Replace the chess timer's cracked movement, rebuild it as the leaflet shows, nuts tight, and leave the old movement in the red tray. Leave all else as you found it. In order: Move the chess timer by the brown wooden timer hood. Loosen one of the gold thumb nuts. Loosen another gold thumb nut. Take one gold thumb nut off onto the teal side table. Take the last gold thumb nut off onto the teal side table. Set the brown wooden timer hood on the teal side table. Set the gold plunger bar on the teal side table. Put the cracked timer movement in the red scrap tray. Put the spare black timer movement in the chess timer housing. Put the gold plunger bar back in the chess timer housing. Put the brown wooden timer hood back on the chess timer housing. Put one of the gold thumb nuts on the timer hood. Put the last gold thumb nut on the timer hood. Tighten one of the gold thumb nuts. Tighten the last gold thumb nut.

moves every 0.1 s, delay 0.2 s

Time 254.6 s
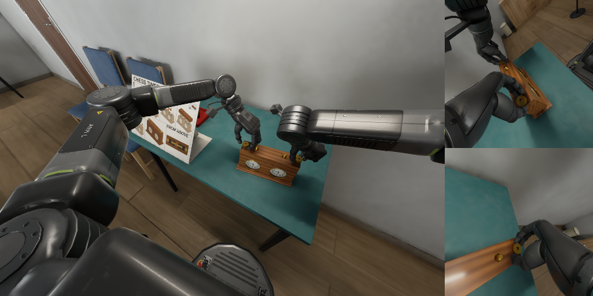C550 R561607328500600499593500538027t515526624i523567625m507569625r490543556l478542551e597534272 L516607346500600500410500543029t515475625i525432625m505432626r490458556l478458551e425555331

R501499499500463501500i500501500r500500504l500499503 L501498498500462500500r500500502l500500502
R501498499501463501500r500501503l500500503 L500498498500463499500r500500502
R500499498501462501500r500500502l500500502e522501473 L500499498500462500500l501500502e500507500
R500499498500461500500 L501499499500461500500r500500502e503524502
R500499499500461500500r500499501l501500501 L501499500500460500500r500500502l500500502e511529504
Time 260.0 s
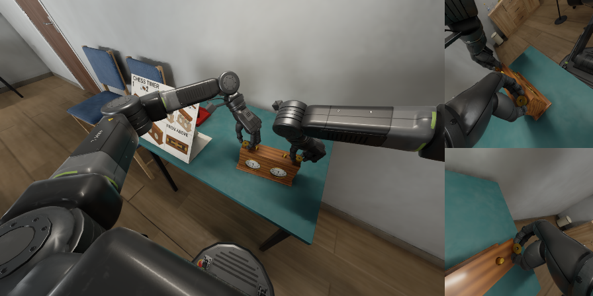C550 R561606328500600499598500520023t514527624i524565625m506566625r490543556l478542551e594535274 L516606346500600500420500560023t515473625i524435625m506435626r490457556l478458551e429562331

R501499498500455501500t501499500r500499506e530495473 L500498498501454500500r500501505l501501505
R501499498501456500500 L501498498500456499500i500499500m501500499l500500503
R501499499501457500500r500501503l500500502 L501499498500458499500r500500503l500500503e491499497
R501500499500457501500r500500502e525502470 L501500499499457500500r500500502e499517499
R501499499500458501500r500500502l500500502 L501499500500457500500r500500502l500500502e508528500
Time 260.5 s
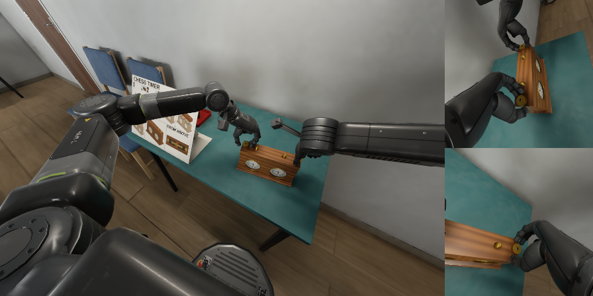C549 R561607328501600500559500581031t515524624i524570625m506570625r490541563l479540556e607532263 L516607346500600500401500490031t515476625i524431625m506430626r490460562l478460556e416559328

R500498499500464501500l500500502 L500498500500463499500r500500502
R500499499501473500500r500499501 L500498499501472499500r500500502
R500499500501485501500r500499501 L500499500501484500500l501501501
L500499499
hold
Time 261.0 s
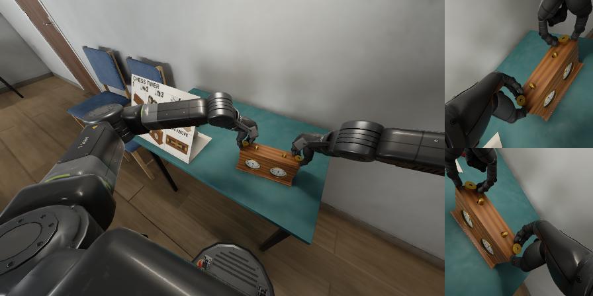C550 R561606328501600500495500600031t515524624i524570625m506570625r490541565l478539559e616533251 L516606346501600500429501430031t515476625i524430625m507430625r490460565l478460559e419566328

hold
hold
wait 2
L499500499
hold
hold
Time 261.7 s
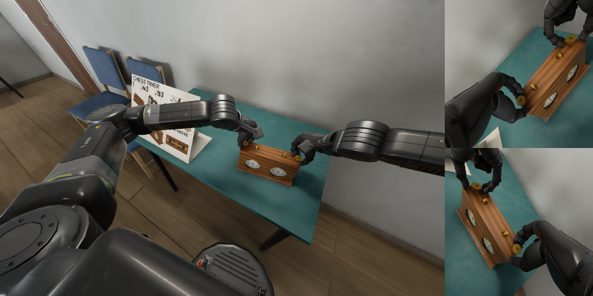C550 R561606328500600500491500600031t515524624i524570625m506570625r490540566l478539559e617533250 L516606346501600501432501427031t515476625i524430625m507430625r490460566l479461560e420566328

hold
R500499498500501499500t500503500i500496500m500497500 L500499499499501500500t500496500i500504500m500503500
Rt500508500i500495500m500491500 Lt500494500i500505500m500508500
R500499499500502500500t500506500i500495500m500495500 L500498499500502500500t500494500i500505500m500504500
Ri500495500m500495500 L500498499501502500500t500495500i500506500m500505500
R499499499500503500500t500503499i500498499m500498499 L500499499500503500500t500499500i500501500m500501500
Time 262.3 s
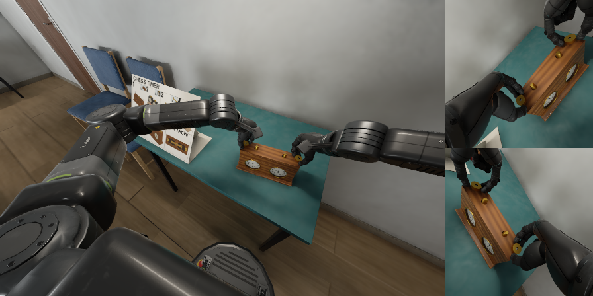C550 R561606327501600500492500600022t515528624i524566625m506565625r490540566l478539559e617533250 L516606346501600500431500427023t515472625i524434626m507434625r490460566l479461560e419566328

R499499499500505500500t501514496i499494498m500493497r500501498l501500498 L500499499500505500500t501490497i499505498m499505498r500500499l500500499
R499499499500509500500t502523492i498490496m500489495r500500497 L499499499500509500500t502480493i498509497m499510496r500500497l500500497
R500498499500514500500t503525491i498489496m500488495r500500497l501500497 L499499499500514500500t503474490i498512496m499512495l501500497
R500498499500522500500t504525491i498488496m500487495r500500497e490496513 L500498499500522500500m500512495r500500497
R500498499500527500500r500500497l500500498 L500498499500527500500t502475490i498514495m500513494r500500497l501499498
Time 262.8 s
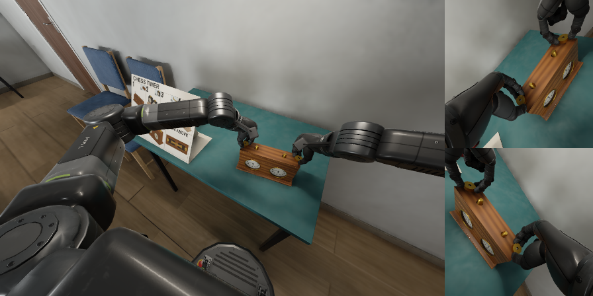C550 R561606327500600500503500600017t514531624i524562625m506563625r490540564l479540557e616533251 L516606346500600500424500435017t515469624i524436625m506436625r490460564l479461558e418566328

R500498499500525499500r500500497l500500498 L500498499500525499500m500513495l500500498
R500498499500519500500r500500497l500500498 L500498499501519499500r500500497l500500498
R500498499500510500500 L500498499501510500500t501475490r500500497l500500498
Rr500501497l500501498
Lr500499498l500499498
